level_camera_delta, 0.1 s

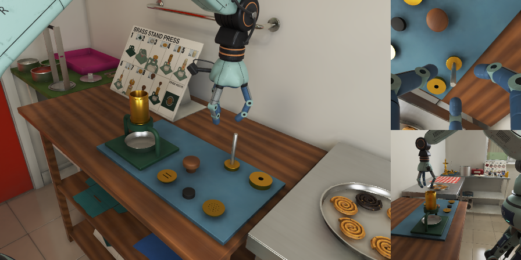R 89 339 673, -2 100 0, 61 1 80, 55, tips 0 -35 146, 31 18 146, -31 17 147. Base. Camera 1312, 2 50 87, 100 -4 0

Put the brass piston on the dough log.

R529516491501496499501t500500500i500500500m500500500 B500500500
